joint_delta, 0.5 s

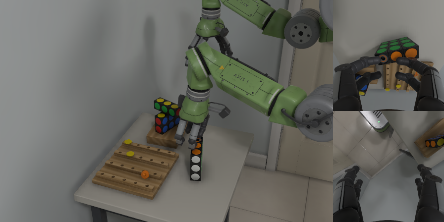R joints 9 -26 86 54 116 153 58, 460 -260 966, 0 0 -100, 65 76 0, 126, tips 18 -74 147, 18 74 147, -18 74 147, -18 -74 147. L joints -20 -41 79 65 39 -117 -34, 419 77 871, 13 -5 -99, 5 100 -4, 30, tips 18 22 131, 18 -24 132, -18 -23 131, -18 23 131. Torso joints 740. Base. Camera 156 949 1518, 31 -80 -52, -94 -35 -2

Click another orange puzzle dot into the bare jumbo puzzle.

R500499501500499501500500m500500500 L593520542435584497651500t500501500i500501499m500500500r500500500 B500500500
